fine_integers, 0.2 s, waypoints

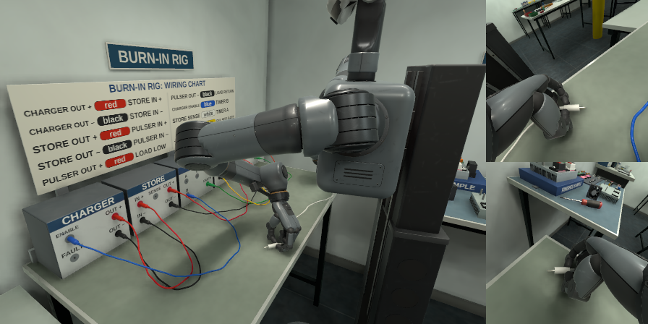R 70 -495 -2, 10 -33 -94, -99 8 -13, 0, tips 16 36 106, 25 56 107, 6 44 71, -13 41 63. L 224 57 -2, 26 21 -94, 86 -50 13, 0, tips 16 -36 106, 25 -57 107, 6 -44 72, -13 -40 64. Base. Camera 130 707 495, 27 -90 -33, -96 -29 0
7038,-49464,-202,19780,-21879,4719,0,1573,3583,10586,2482,5628,10745,560,4373,7087,-1322,4071,6315,22386,5689,-233,-26256,-15522,-5209,0,1573,-3636,10563,2489,-5688,10713,560,-4357,7181,-1317,-4026,6362,0,0,0

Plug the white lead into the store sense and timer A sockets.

7129,-49422,581,19788,-21882,4722,0,1951,4930,9901,2382,4428,10045,560,4373,6787,-1319,4072,6170,22456,5588,360,-26281,-15525,-5233,0,1973,-4836,10063,2389,-4388,10113,560,-4357,6881,-1316,-4028,6148,2,0,1
